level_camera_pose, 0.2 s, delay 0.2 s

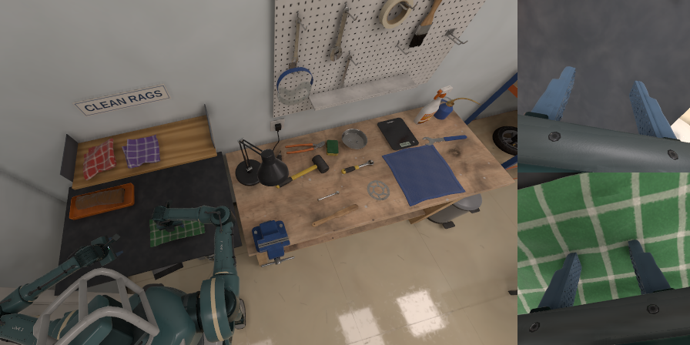R -475 1202 337, -1 100 1, 96 1 26, 52. L -704 1109 226, -10 93 36, 46 36 -81, 60. Base. Camera 1218, -4 88 47, 100 4 0
R381801334499600501596501526052 L324777306490593536546536419060 B500500500

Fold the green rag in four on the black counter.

R381802334
